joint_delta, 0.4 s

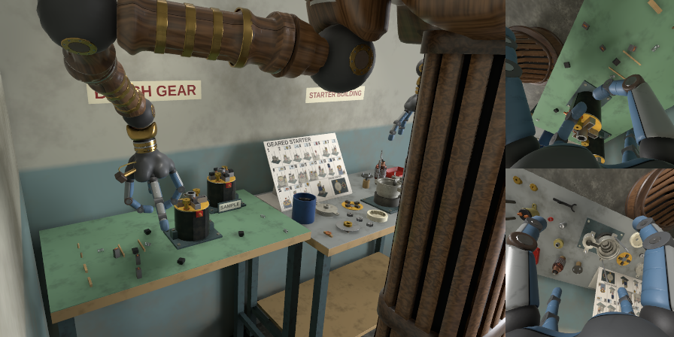R joints 107 65 -77 120 74 -113 -56, 389 -635 1061, 0 0 -100, 44 90 0, 195, tips 0 -110 179, 109 0 179, 0 109 179, -109 0 179. L joints 79 99 -117 116 94 -60 -72, 506 462 942, -4 -12 -99, 24 96 -12, 24, tips 0 22 163, 145 0 158, 0 -22 163, -138 0 164. Torso joints 393. Base. Camera -393 791 1373, 77 -56 -31, -58 -81 3

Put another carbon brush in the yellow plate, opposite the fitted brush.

R499501500499500500500500t500500500i500500500m500500500r500500500 L548443467403527508325500t500500500i500500500m500500500r493500494 B500500500
